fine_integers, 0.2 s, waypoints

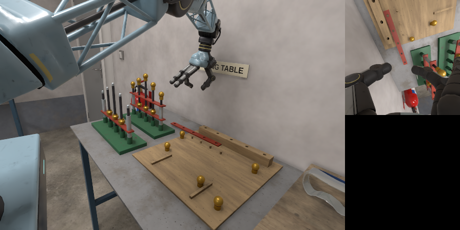R 826 449 264, -10 8 -99, -97 20 11, 48, tips 0 -39 164, 30 125 157, 0 32 160, -30 124 157. Camera 219 -256 466, 52 78 -36, 84 -54 4
82632,44853,26366,19593,-24106,-1909,4752,0,-3902,16351,3034,12459,15678,0,3180,16016,-3034,12437,15722

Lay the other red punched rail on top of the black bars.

82755,44490,24135,21375,-22276,-1400,3640,0,-3302,16351,3034,12259,15878,0,2480,15816,-3034,12237,15922
